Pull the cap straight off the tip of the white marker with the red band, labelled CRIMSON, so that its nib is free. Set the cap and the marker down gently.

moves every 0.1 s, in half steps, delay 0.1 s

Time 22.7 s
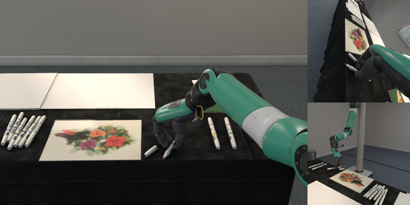C530 R514654454507599513412500547011t522543654i530575655m506573655

R498432501t500490500i500509500m500510500
R495416498t500487500i500513500m500513500
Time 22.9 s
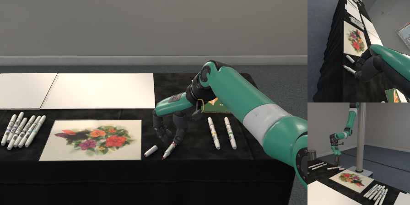C530 R514648454507599513412500547017t522540654i530578655m506577655

R491412493i500509500m500510500
R488420490
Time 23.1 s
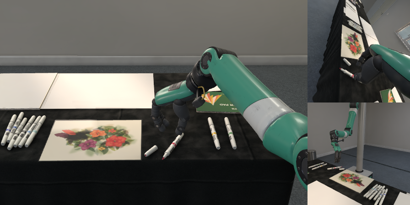C530 R513638454507599514412500547034t522531654i530586655m506585655

R488440491
R489460493
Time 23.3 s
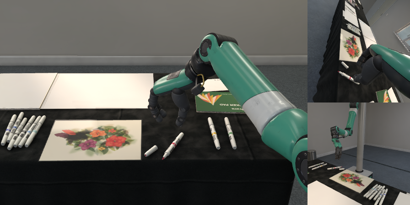C530 R512630453507599514412500547039t522529654i530588655m506588655

R494480496
R497492499
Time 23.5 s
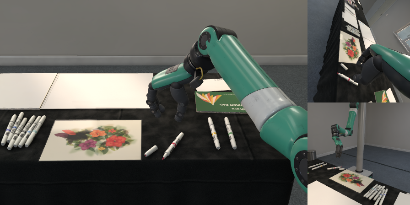C530 R511627452507599513412500547040t522528654i530588655m506588655

hold
hold
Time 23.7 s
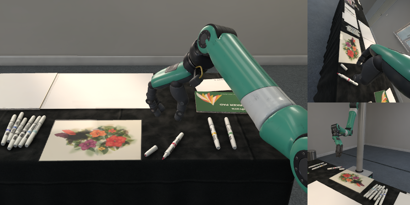C530 R511626452507599513412500547040t522528654i530588655m506588655

hold
hold
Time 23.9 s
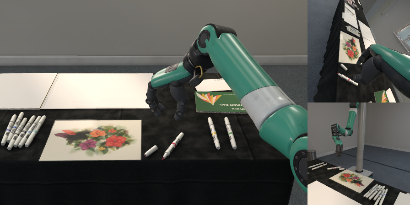C530 R511626452507599513412500547040t522528654i530588655m506588655

hold
hold
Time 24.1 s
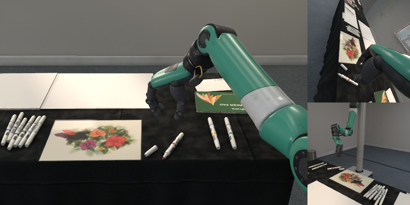C530 R511626452507599513412500547040t522528654i530588655m506588655

hold
hold
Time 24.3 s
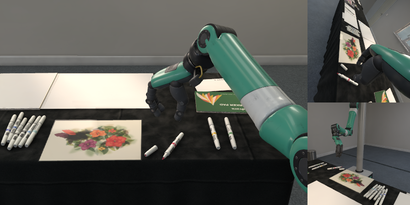C530 R511626452507599513412500547040t522528654i530588655m506588655

done
